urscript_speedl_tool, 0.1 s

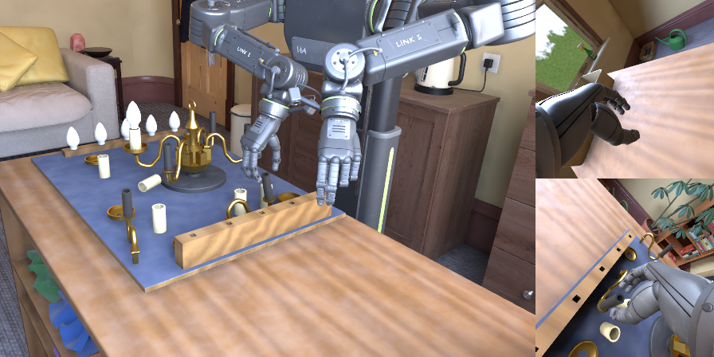R 13 391 933, 18 97 15, -77 23 -60, 36, tips 13 15 104, 20 63 105, 5 63 105, -8 34 56, -18 33 51. L 107 322 693, 1 100 0, 12 0 99, 36, tips 13 -15 105, 20 -64 106, 5 -64 105, -8 -34 56, -18 -33 50. Base. Camera 521, 2 40 92, 100 -4 0

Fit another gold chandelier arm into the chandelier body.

speedl(in_tool([0.001, -0.002, 0.063, 0.00, 0.00, 0.00]), a=5) # right
rq_move(142) # right
set_thumb([0.000, 0.000, 0.000]) # right
set_index([0.000, 0.000, 0.000]) # right
set_middle([0.000, 0.000, 0.000]) # right
set_ring([0.000, 0.000, 0.000]) # right
set_little([0.000, 0.000, 0.000]) # right
speedl(in_tool([0.000, 0.000, 0.000, 0.00, 0.00, 0.00]), a=5) # left
rq_move(139) # left
set_thumb([0.000, 0.000, 0.000]) # left
set_index([0.000, 0.000, 0.000]) # left
set_middle([0.000, 0.000, 0.000]) # left
set_ring([0.000, 0.000, 0.000]) # left
set_little([0.000, 0.000, 0.000]) # left
set_base([0.000, 0.000, 0.00])
